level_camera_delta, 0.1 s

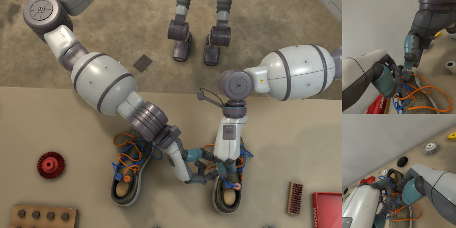R 118 924 96, 90 43 2, -16 38 -91, 5, tips 21 41 153, 23 78 155, 9 55 93. L 158 913 92, 20 85 -49, 22 45 87, 0, tips 24 -49 133, 29 -65 136, 9 -56 78. Base. Camera 1023, -1 96 27, 100 1 0

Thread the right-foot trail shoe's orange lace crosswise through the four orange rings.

R488499500500500500498t500500500i500498500m500500500 L500500500500501500500t502491495i500508496m500500500 B500500500
